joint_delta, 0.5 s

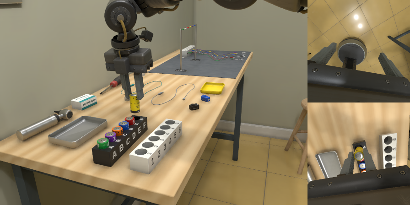R joints 121 49 122 38 51 61 118, 394 -829 111, -12 -12 -98, -71 70 0, 25. L joints 139 -10 -133 82 -41 55 -172, 527 -9 218, 0 0 -100, 0 -100 0, 110. Torso joints 597. Camera 581 -164 342, -32 -88 -35, -93 36 -4

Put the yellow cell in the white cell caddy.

R514305333805577313500475 L501500501501500499501500
